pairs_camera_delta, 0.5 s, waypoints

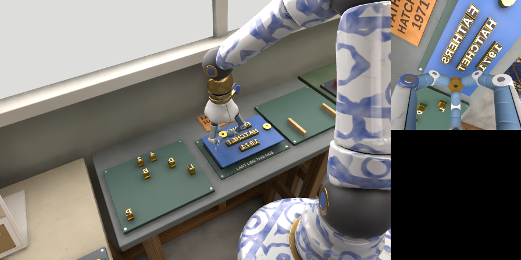R 83 20 839, 11 70 70, 46 59 -66, 21, tips 0 -19 132, 16 9 132, -16 9 132. Base. Camera 665, -6 -72 -69

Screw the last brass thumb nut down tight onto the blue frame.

position x=-21 y=+11 z=-10 rotation rx=-1.6 ry=-11.5 rz=-11.4 grip=-15 thumb thumb_x=+0 thumb_y=+4 thumb_z=-2 index index_x=-5 index_y=-3 index_z=-3 middle middle_x=+6 middle_y=-3 middle_z=-3 | base forward=+0 left=+0 turn_left=+0.0
